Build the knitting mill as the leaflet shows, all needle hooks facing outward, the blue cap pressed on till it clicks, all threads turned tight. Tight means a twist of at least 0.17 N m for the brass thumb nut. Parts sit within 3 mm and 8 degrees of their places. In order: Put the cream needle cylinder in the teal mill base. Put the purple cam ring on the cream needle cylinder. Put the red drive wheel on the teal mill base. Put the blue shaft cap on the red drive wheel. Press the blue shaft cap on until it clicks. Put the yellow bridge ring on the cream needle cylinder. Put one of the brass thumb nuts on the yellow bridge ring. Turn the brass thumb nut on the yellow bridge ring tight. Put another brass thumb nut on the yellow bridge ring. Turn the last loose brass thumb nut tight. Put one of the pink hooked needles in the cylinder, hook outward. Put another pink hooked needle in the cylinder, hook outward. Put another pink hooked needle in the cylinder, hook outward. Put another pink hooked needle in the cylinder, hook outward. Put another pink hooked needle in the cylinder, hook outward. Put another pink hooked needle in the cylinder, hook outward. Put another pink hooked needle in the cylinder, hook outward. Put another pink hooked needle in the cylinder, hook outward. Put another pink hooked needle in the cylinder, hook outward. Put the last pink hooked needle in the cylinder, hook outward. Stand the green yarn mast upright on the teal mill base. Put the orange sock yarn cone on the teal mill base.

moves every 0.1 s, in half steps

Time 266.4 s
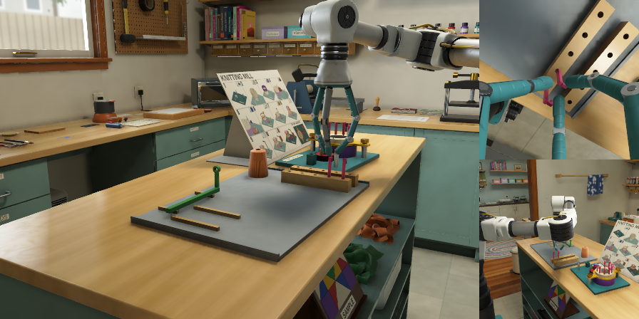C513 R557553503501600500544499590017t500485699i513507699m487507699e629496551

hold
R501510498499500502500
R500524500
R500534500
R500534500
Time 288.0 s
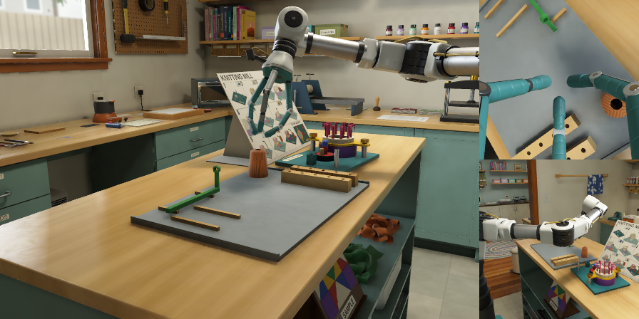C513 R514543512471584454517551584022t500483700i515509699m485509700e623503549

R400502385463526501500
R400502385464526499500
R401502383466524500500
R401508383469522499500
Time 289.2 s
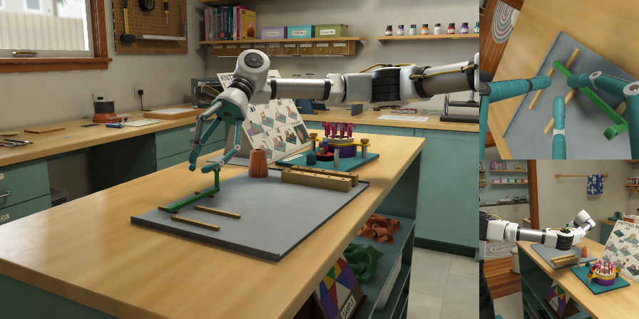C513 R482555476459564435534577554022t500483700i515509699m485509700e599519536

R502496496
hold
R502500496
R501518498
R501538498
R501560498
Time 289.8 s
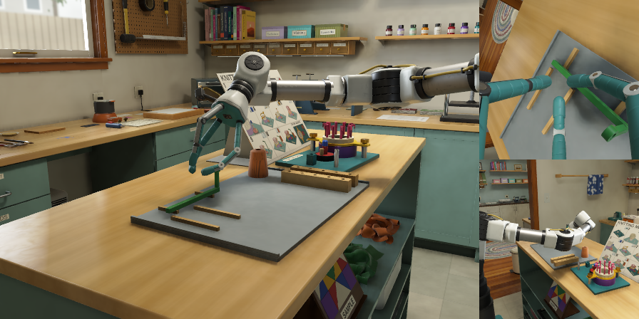C513 R482557476459564435534577554022t500483700i515509699m485509700e600521536

R501572498
R501570498
R502562496
R502540496
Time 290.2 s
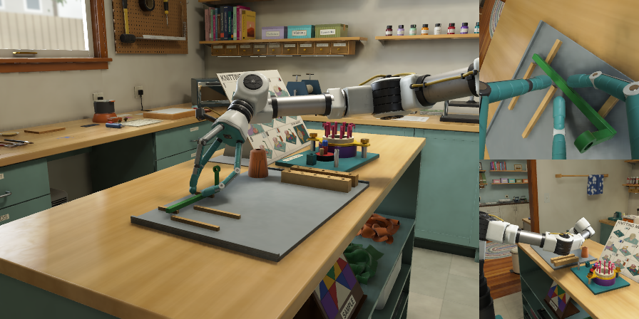C513 R482569476459564435534577554022t500483700i515509699m485509700e600526534

hold
R501504498
Rt500503500i498499500m503499500
Rt500506500i496498500m504497500
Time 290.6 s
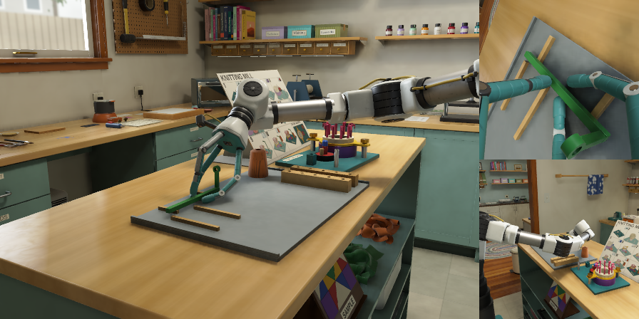C513 R482571476459564435534577554021t500483700i515509699m486508700e601528534

Rm504497500
Rt500506500i496498500m504497500
Rt500506500i496497500m505498500
Rt500506500i496497500m505498500
Rt500504498i496497498m505497498
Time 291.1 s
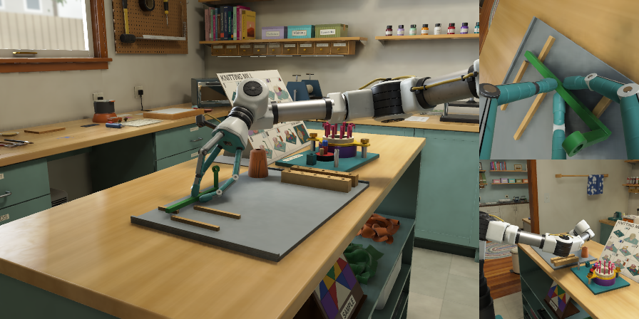C513 R482571476459564435534577554009t500491700i511506700m490506700e600528534

Rt500510495i486493494m514492493
Rt500517492i478489489m522487488
Rt500518492i475488488m524487488
Rt500516494
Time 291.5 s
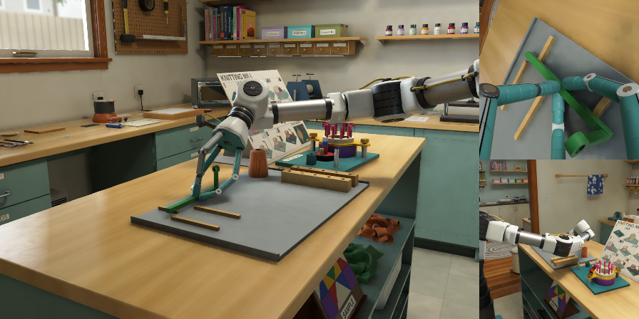C513 R482571476459564435534577554003t500495697i509504699m492503699e600528534

Rt500514495m524489489
Ri475488488
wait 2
R502480496499502497500
R503456499499506493500t500513495i474489488m525490488
R504416500494516481500
R507380504487530468500
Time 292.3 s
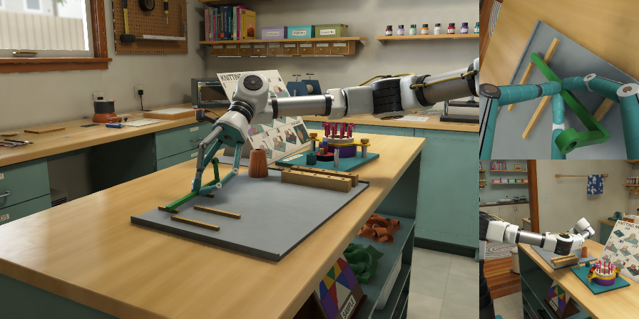C513 R482566476459565436539576552002t500497697i509505699m492504699e600525535

R516358513479546453500
R527350525474558441500
R547362545471568431500t500511496i473490487m526490488e524402528
R563382562470574428500
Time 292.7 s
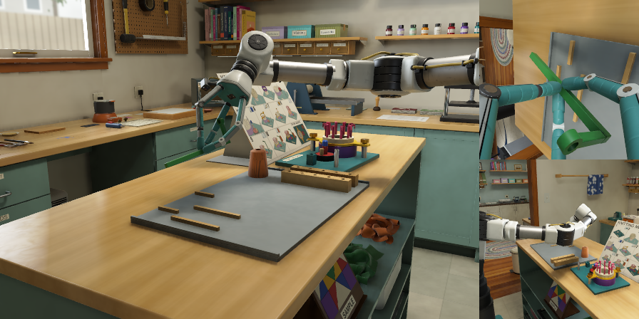C513 R486544480461568438571565526002t500497697i509505699m492504699e601510538

R577416578468580427500
R585448587468582427500t500510497i474490488m527491488
R590474592468584427500
R590488592469584430500
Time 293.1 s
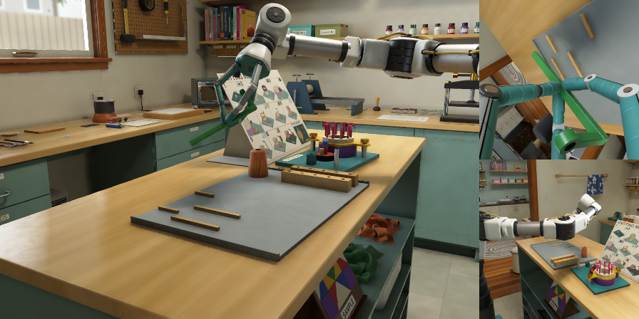C513 R499533494463573443593531478002t500497697i509506699m492504699e613500545

R588494591471584431500i473490488m527492488
R588496591472586433500
R588496591472588433500
R588496591472588436500
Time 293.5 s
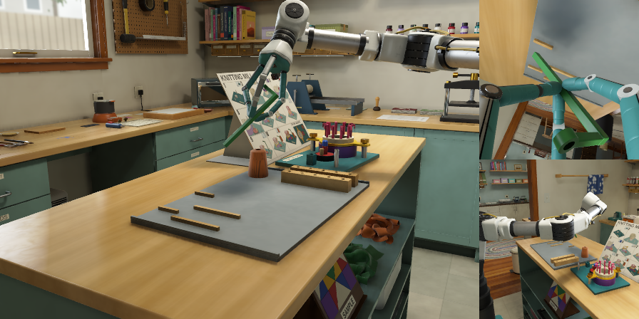C513 R513533510465578448575490434002t500497697i509506699m492504699e626497550

R590494592474590437500e577478517
R592496593473592439500t500508497m527493488
R596494597475592440500
R600496602474594441500
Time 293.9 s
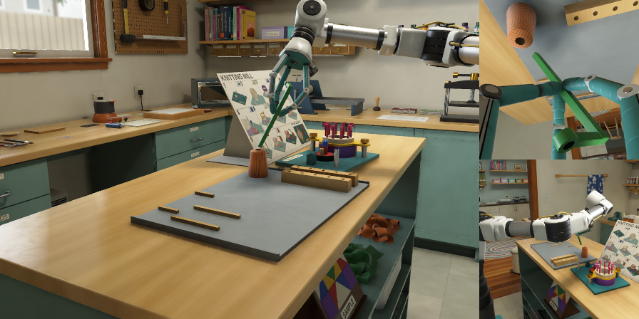C513 R528533526467582453524459412002t500497697i509506699m492504699e640493553

R604496608477590445500
R606500612479586449500
R603504605482576457500i473491488m528494488
R594512596487564464500
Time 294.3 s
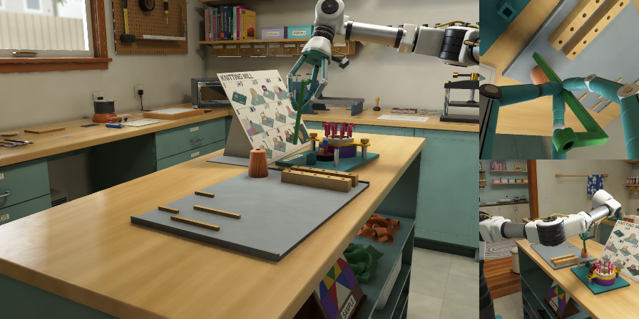C513 R546533545469585458468449420002t500497697i509506699m492504699e652493554

R567524566492542476500t500507498
R538532536496522487500
R514526512
hold
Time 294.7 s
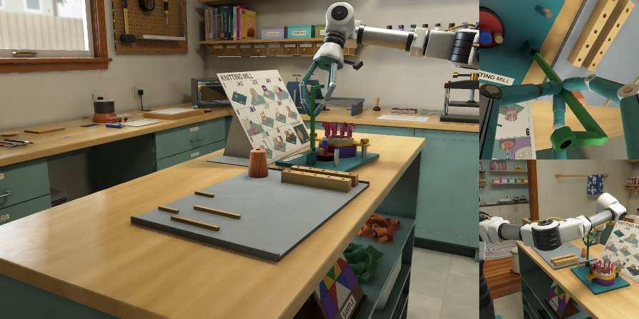C513 R554538554471587460448450430002t500497698i509506699m492505699e658495554

Rt500506497i472491487m529494487
R502498496
Rt500506498
hold
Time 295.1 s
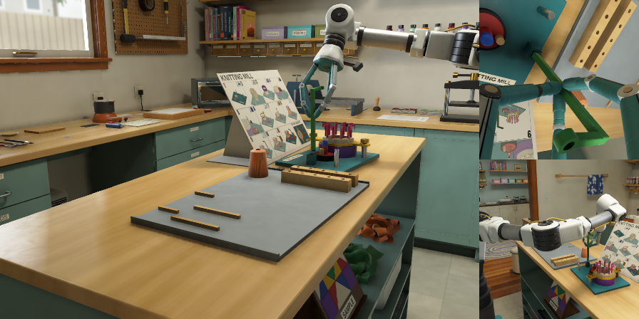C513 R554539554471587460448451430002t500497697i509506699m492504699e658495554

R502500496499500502500t500505499
R501504498497496505500
R502510501494494508500i471492487
R502510501494494508500
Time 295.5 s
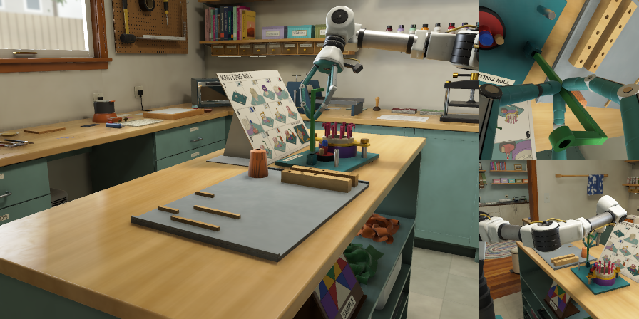C513 R554540554470586458450449430003t500496698i509506699m492504699e659496554

R502510501
R501508498
R502508496
R502508496
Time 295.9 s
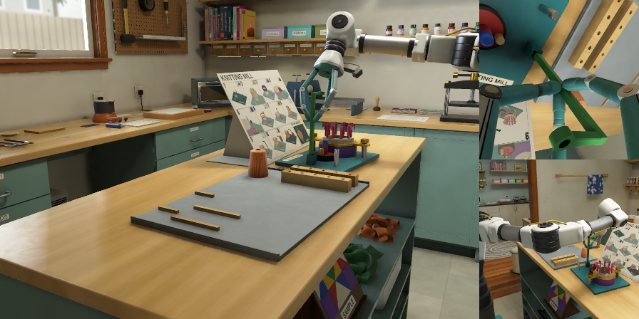C513 R554542555468584456453446430003t500496698i509506699m492504699e660497554

R502510496
R502512496
R501498498
R501496498
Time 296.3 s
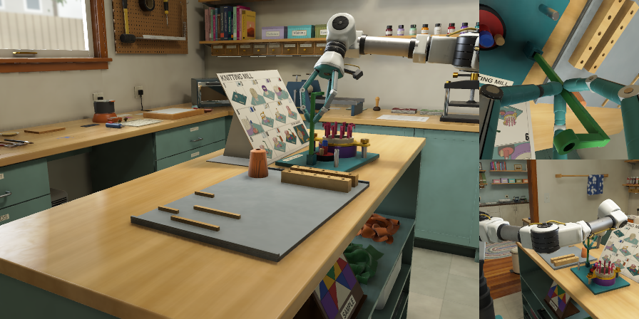C513 R554543554468584456453446431003t500498698i509507699m492506699e660497554

Rt500503499
hold
hold
hold
R500492496
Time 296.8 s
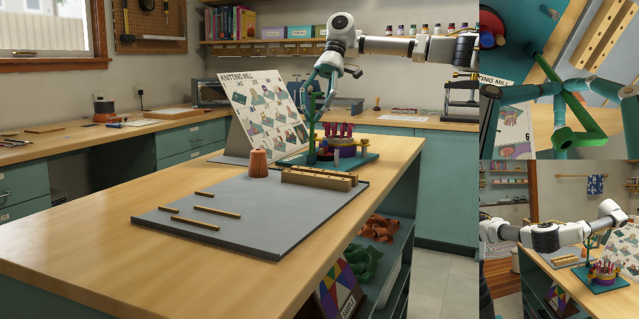C513 R554542555468584456453446430003t500497698i509507699m492506699e660497554

R501486494
hold
R502488496
hold
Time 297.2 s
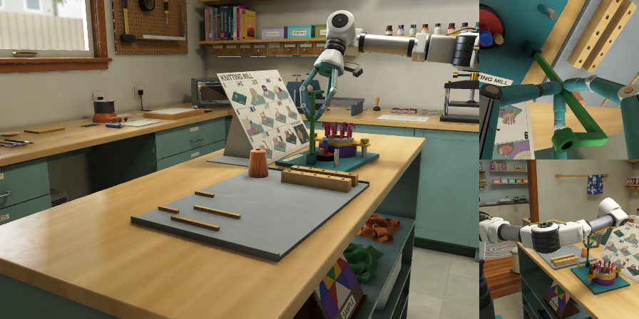C513 R554541554468584456453446430003t500497698i509507699m492505699e660497554

hold
hold
hold
R502498496502496501500
R502498496504496502500
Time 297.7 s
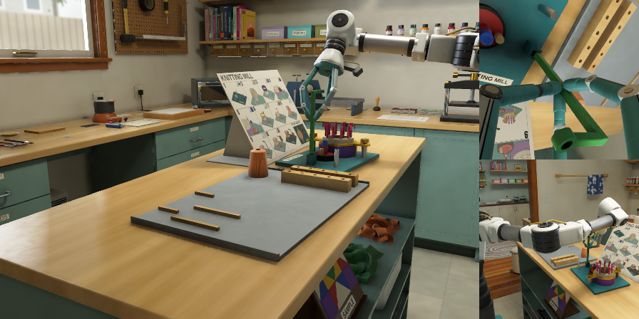C513 R554541555469584456453446430003t500497698i509507699m492505699e659497554

R502500496
R502504496
R502506496
R502508496
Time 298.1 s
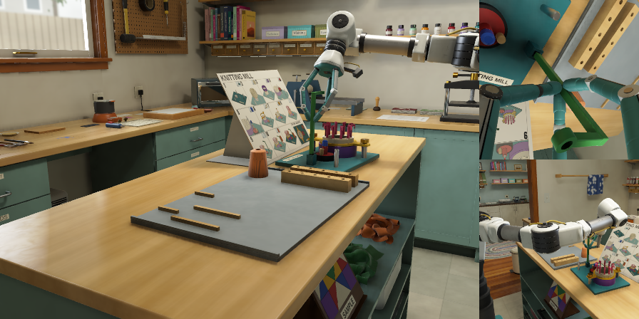C513 R554542555468585457454447429003t500497698i509507699m492505699e660497554

R502510496
R502510496
R502512496i471491486
R502512496
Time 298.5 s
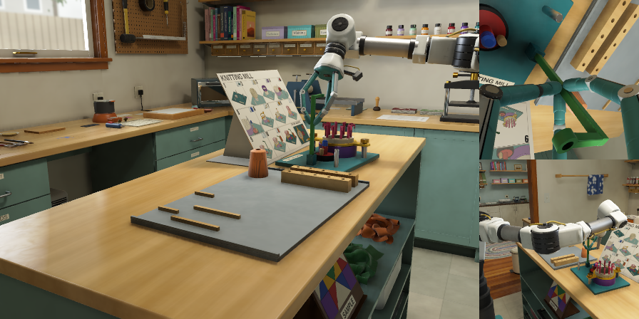C513 R554544554469585457454447429003t500497698i509507699m492505699e660498554

R502512496
R501510498
R501510498
R501510498
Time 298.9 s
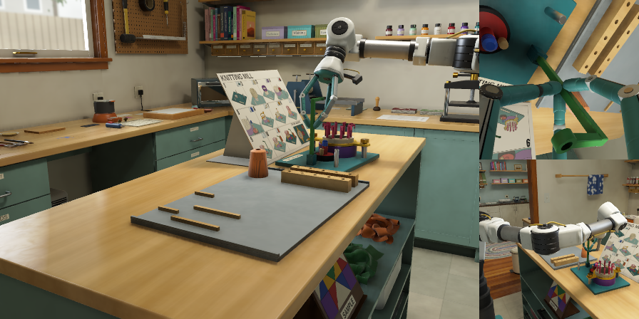C513 R554547555469585457454447429003t500497698i509507699m492505699e660498554

R502512496
R502512496
R502512496
R502510496
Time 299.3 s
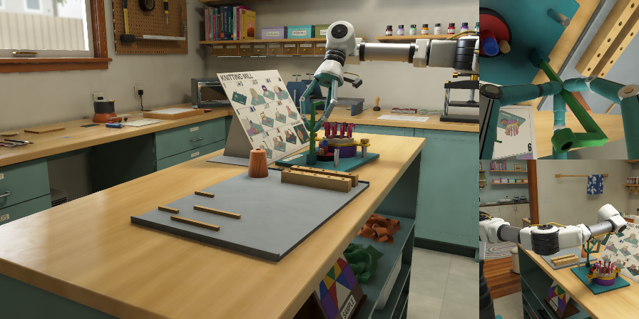C513 R555549555469585457454447429003t500497698i509507699m492505699e661499554

hold
hold
hold
R500498496t500503499i478493491m521493491
Rt500501500i492498498m508498498
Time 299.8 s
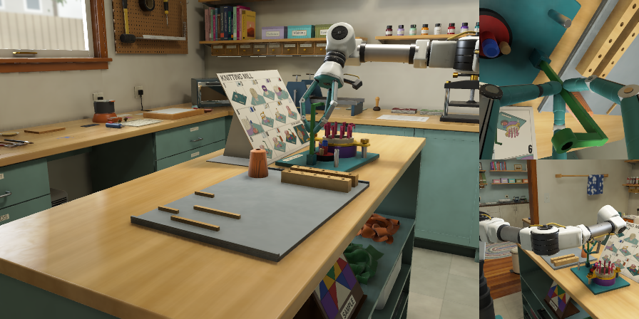C513 R555550554468585457454447429003t500497698i509507699m492505699e661499554

Rt500499500i501500500m500501500
Rt500499500i501501500m499501500
Rt500498500i501501500m499501500
R501498498t500497500i501501499m499501499
Rt500492500i505502499m496503499
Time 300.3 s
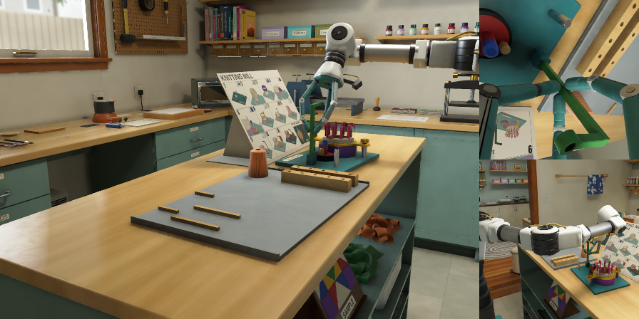C513 R554550554469585457454447429008t500494698i511508699m489506699e661499554

Rt500488501i508503500m493504500
Rt500490501i506502501
Rt500494501i502500501m497501501
R503496499
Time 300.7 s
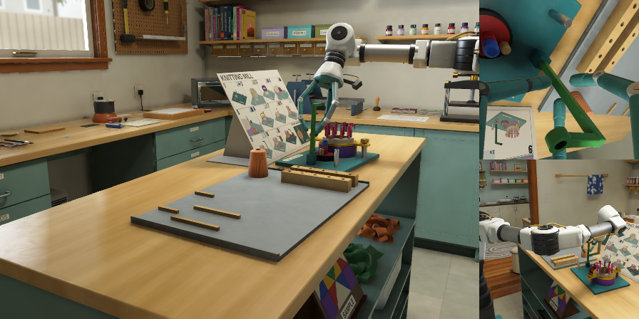C513 R554550555469585457454447429026t500482699i518511699m483510699e661499554

R511488510t500498500i499499500
R520476522t500499500
R532464539
R541452551t500497501i503501500m497501500
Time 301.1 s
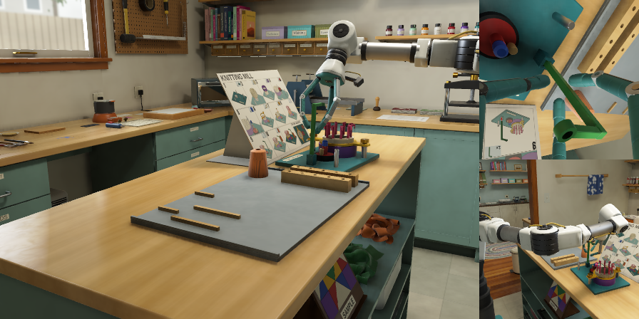C513 R557547558469585457454447429026t500481699i517510699m483510700e662499554

R546434560503498499500t500491500i507504500m493504500
R540412557505496498500t500486500i512507500m488507500
R511392531512494495500
R473386495515492492500t500494500e433452499
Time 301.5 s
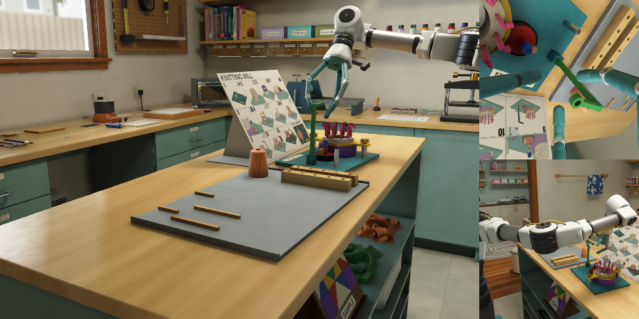C513 R563535567470586458455448427052t500468699i528516700m472516700e661496554

R429406454521490490500e412446495
R399436425524490488500
R385466404527488487500
R382484393530488486500
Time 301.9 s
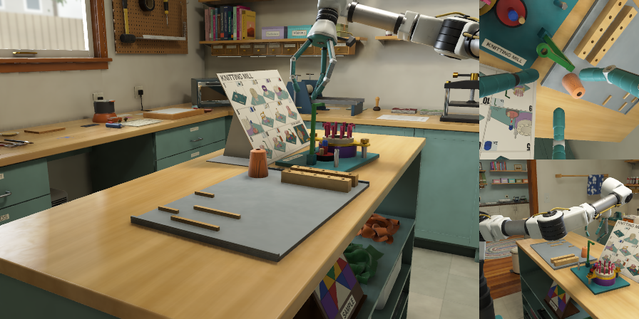C513 R550523559477592468457461419055t500466699i530517700m470517700e645487553

R381494391530486486500
R383500392530486486500
R384516397528484485500
R390540404527486487500e376478449
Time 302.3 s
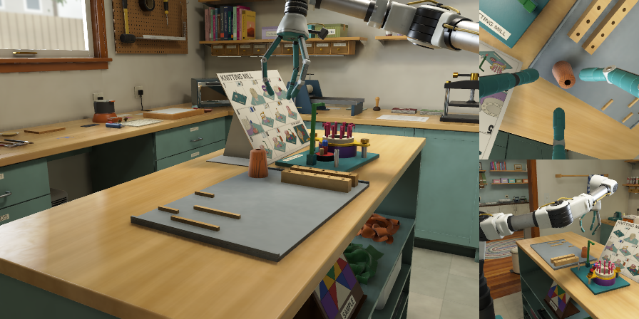C513 R531524543488598482461478410055t500466699i530517700m470517700e624480547

R406574420525486486500e392494453
R425602436523488487500
R451622456520488488500
R469626473516490490500
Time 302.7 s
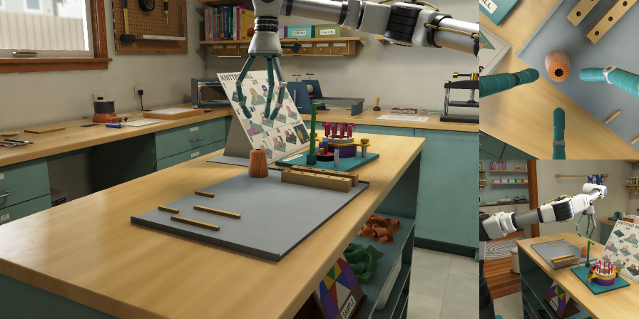C513 R517539533497600495467494406055t500466699i530517700m470517700e608481540

R486606484512492495500
R496576491508496497500
R500540496
hold
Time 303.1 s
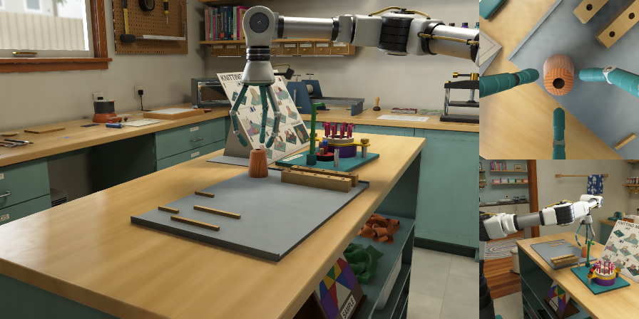C513 R516553531500600500470500405055t500466699i530517700m470517700e605486539

hold
R502498496
hold
hold
R502512496
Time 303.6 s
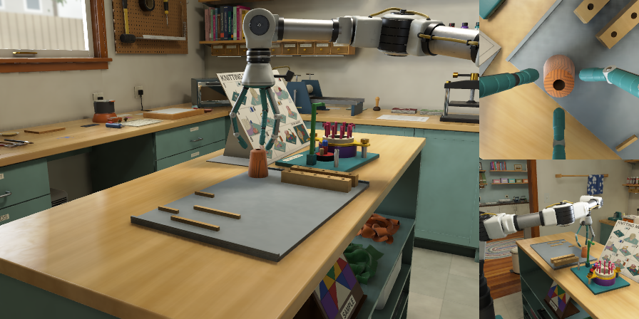C513 R515555532500600500470500405055t500466699i530517700m470517700e605486539

R502526496
R502536496
R501536498
R501524498
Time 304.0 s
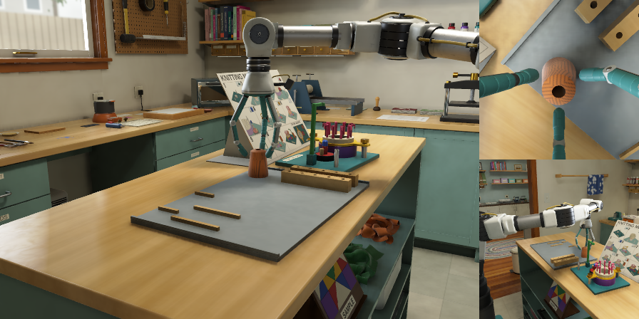C513 R515560531500600500470500405055t500466699i530517700m470517700e605488540

hold
R502502496
Rt500502500i497499500m503498500
Rt500505500i496497500m505497500
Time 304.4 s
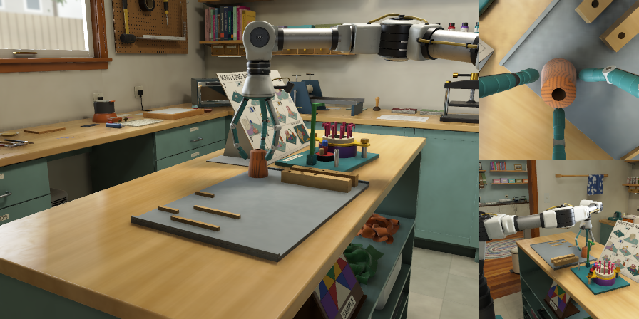C513 R516562531500600500470500405053t500467699i528517700m472516700e605489540

Ri496497500
Rt500505500i496497500m505497500
Rt500505500i495498500m505497500
Rt500505500i495498500m505497500
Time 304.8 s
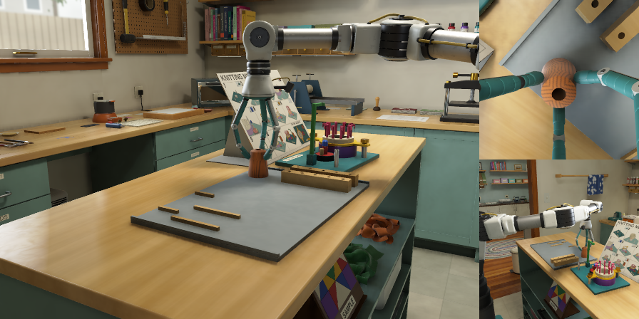C513 R516561531500600500470500405039t500473699i523513700m478513700e605489540

Rt500505500i495498500m505497500
Rt500501500i499499500m502499499
Rt500505499i494496498m508496498
Rt500509497i488493496m513493495
Ri489494496m512493496
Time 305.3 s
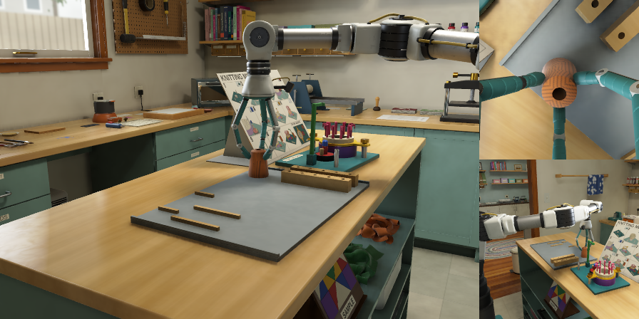C513 R516561531500600500470500405037t500475699i522512700m479512700e605489540

Rt500506498i491495497m509494497
hold
hold
R504476493m509495498
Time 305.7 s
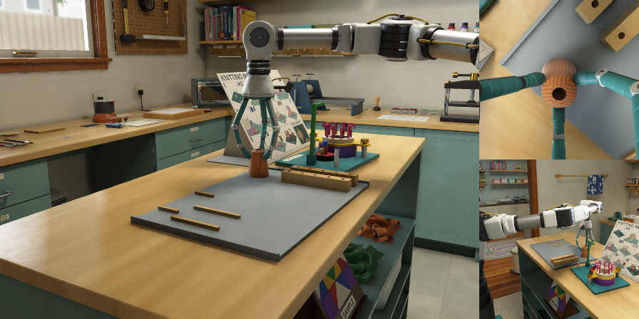C513 R516562531500600500470500405036t500475699i521512699m479512699e605489540

R509450487
R532416474
R560398463
R600404464498500499500e577462533
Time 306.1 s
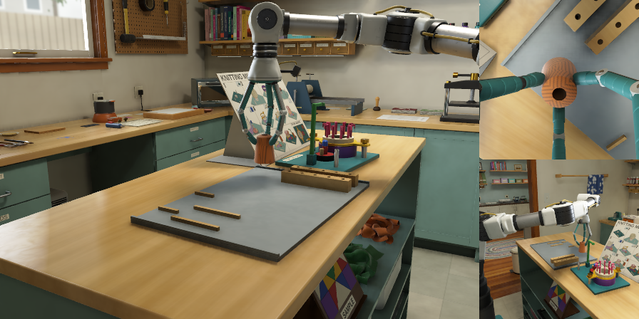C513 R521549528500600500470500405036t500475699i521512699m479512700e608485541

R631424474e606474544
R651456495t500507498i490494497m510495496e628490549
R660476513t500508498i489494497m512494496e641508549
R660492536t500509498i487493496m513493496
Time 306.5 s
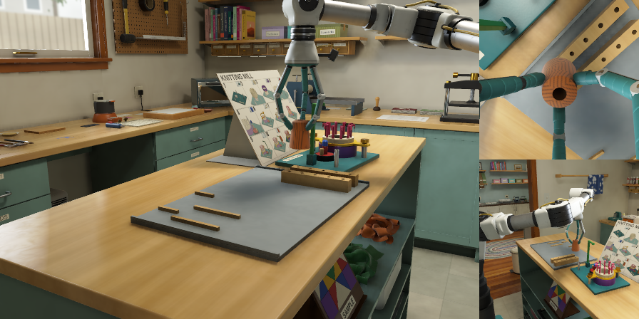C513 R545542527499600500470500405036t500475699i521512699m479512699e627481548

R653498553
R634500576
R613504590
R572512583t500508499i489494497m511494497
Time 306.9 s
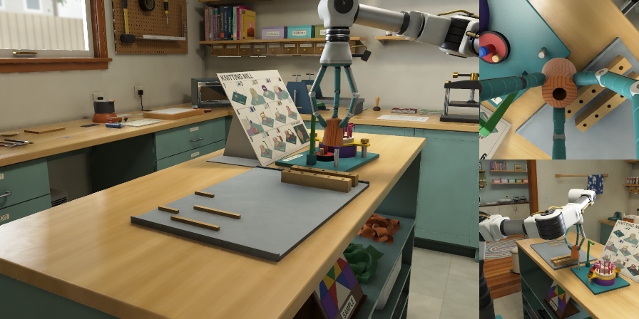C513 R566542540500600499470499405036t500475699i521512699m479512699e651487553

R536516561t500506499i491495498m509495498
R510514532
hold
Ri491495497
